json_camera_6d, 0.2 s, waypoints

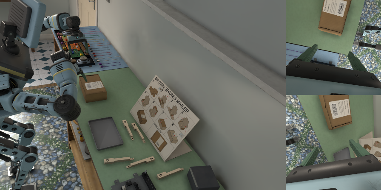R -386 -68 1353, 21 59 78, 90 -42 8, 100. L -442 -295 1609, 7 90 43, -90 25 -35, 100. Base. Camera 1017, 14 -78 -61
{"right": {"position": [-0.386, -0.068, 1.353], "rotation": [-0.379, -0.684, 0.624, 0.902, -0.423, 0.084], "gripper": 0.100}, "left": {"position": [-0.442, -0.295, 1.609], "rotation": [0.425, 0.364, -0.829, -0.902, 0.246, -0.354], "gripper": 0.100}, "base": [0.000, 0.000, 0.000]}

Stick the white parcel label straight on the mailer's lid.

{"done": true}
